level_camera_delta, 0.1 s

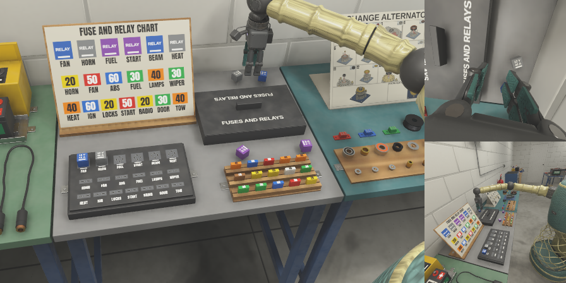R 178 840 1175, 0 100 -1, -7 1 100, 41. Base. Camera 1747, 4 71 70, 100 -6 0

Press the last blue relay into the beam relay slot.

R536510540501518499500 B500500500
